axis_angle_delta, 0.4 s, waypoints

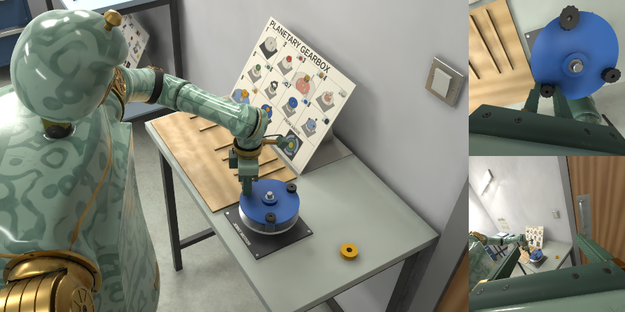R 414 -332 1319, 39 92 -7, 92 -39 -6, 110. L 354 313 908, 0 0 -100, -5 -100 0, 25. Base. Camera 256 -589 1867, 5 73 -69, 100 -7 0

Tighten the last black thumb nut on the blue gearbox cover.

right position: 0.0 0.0 0.0
left position: 0.1 0.0 0.1; rotation: 0.00 0.00 -1.00 54.0; gripper: 0.0
base: 0.0 0.0 0.0
